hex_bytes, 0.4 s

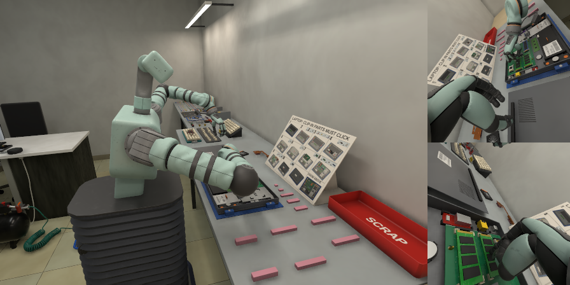R 111 499 1019, 14 96 23, 49 -27 83, 0, tips 18 37 67, 15 38 104, 5 37 63. L 15 370 1237, 0 100 1, -75 0 66, 26, tips 13 -20 104, 18 -59 105, 4 -59 105. Base. Camera 534, -1 32 95, 100 3 0

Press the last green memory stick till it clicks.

7FA81F793800800800FFF8008008007F980C80A8008008007F67F8807800800800ACA800800800800800800800800800800800800
